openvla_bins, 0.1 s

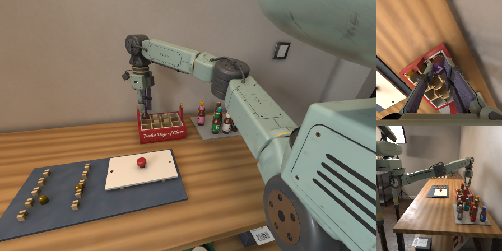R -189 -79 745, -3 87 50, 30 -47 83, 23. Base. Camera 418, 3 -87 -50

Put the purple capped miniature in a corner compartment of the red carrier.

128 128 128 128 128 128 64 128 128 128
